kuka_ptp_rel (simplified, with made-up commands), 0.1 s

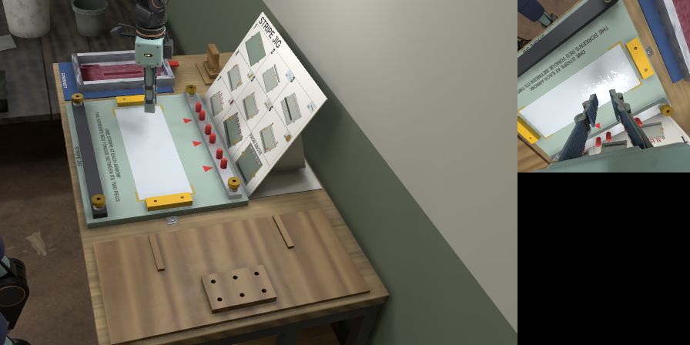R joints -28 42 0 99 -1 39 46, 485 242 100, 1 -1 -100, 29 96 0, 29. Torso joints 428. Base. Camera 241 -1023 943, 32 71 -63, 94 -32 12

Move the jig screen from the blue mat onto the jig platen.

PTP_REL {A1 -0.13, A2 0.06, A3 1.19, A4 0.28, A5 -1.07, A6 -0.44, A7 -2.78}
